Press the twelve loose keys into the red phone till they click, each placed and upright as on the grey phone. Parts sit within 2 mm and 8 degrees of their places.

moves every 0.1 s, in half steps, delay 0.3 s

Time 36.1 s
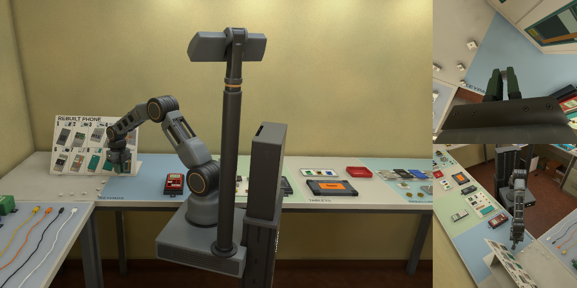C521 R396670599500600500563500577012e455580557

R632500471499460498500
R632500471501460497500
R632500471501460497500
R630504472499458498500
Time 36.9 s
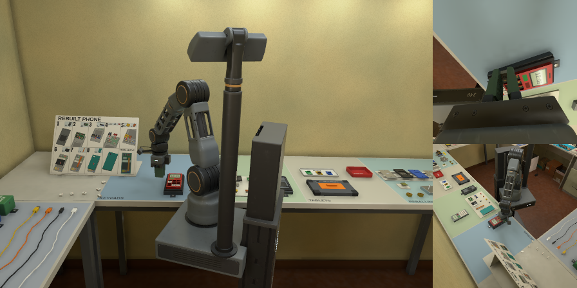C521 R447669589499600500511500599012e485561543

R514508497
hold
R500500500
hold
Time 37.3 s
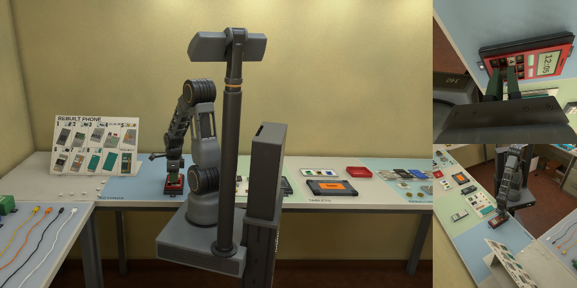C521 R460672586499600500494500600012e491560539

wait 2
R500506500
R500512500
R500516500
R500514500
R500514500
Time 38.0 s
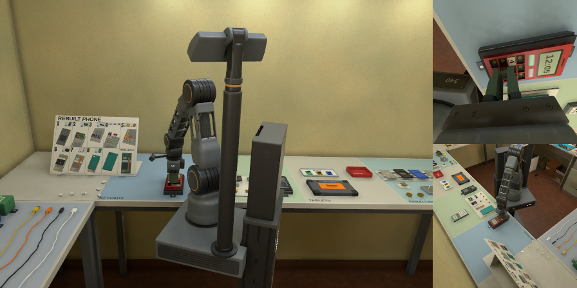C521 R461673586500600500494500600012e491560539

R500512500
R500510500
hold
hold
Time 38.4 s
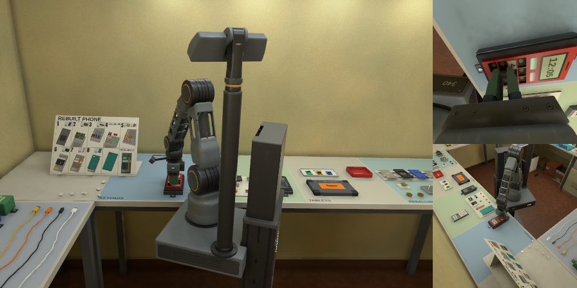C521 R461676586500600500494500600012e489560541

R500504500
R500500500502500499510
R500500500502500499508
hold
R500500500
R500498500
R500494500
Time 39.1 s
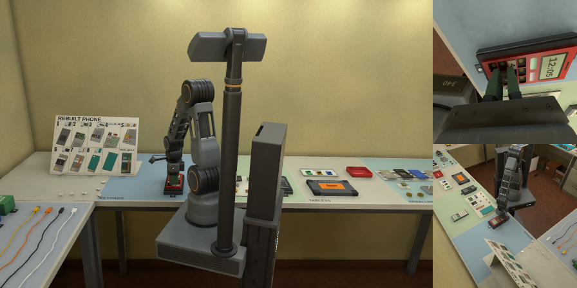C521 R461676586500600500494500600017e490560541

R500490500500500500480
R500490500
hold
hold
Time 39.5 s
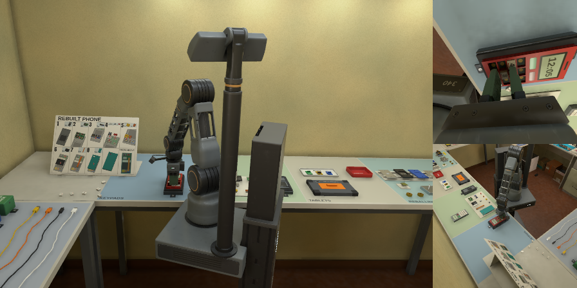C521 R461675586500600500494500600020e490560541

hold
hold
R500508500
R500516500
